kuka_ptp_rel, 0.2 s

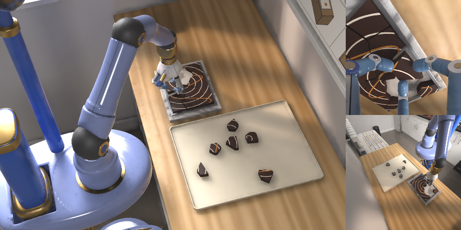R joints -39 41 9 101 -8 38 -59, 394 349 892, 0 2 -100, -37 93 2, 35, tips 0 -26 132, 21 12 132, -23 13 132. Torso joints 578. Base. Camera 118 -1040 2428, 12 63 -77, 96 -28 -8

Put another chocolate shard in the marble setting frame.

PTP_REL {A1 -0.10, A2 1.09, A3 -0.10, A4 0.06, A5 -0.30, A6 -1.13, A7 0.00}
GRIP(20.6)
SET_middle({middle_x 0.0, middle_y -1.1, middle_z 0.1})
